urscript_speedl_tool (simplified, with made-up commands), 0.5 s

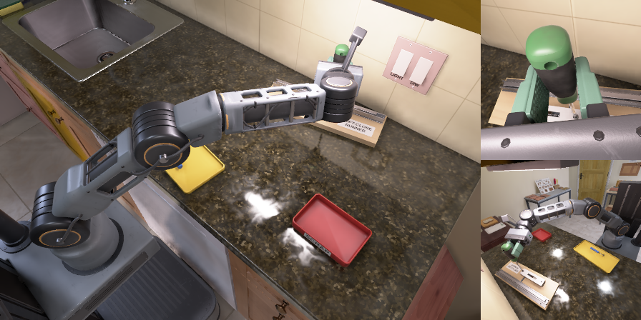R 218 501 640, 25 31 92, 97 0 -26, 30. Base. Camera 686, -2 80 59, 100 3 0

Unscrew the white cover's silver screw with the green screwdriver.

speedl(in_tool([0.000, -0.001, -0.001, 0.07, 0.00, -0.03]), a=5)
rq_move(254)
set_base([0.000, 0.000, 0.000])
